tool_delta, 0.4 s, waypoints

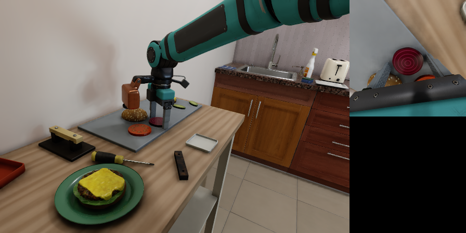R -29 308 687, 0 100 0, 52 0 -86, 86. Camera 331, 3 39 92, 100 -9 0

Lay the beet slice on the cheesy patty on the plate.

R500500500500500500478
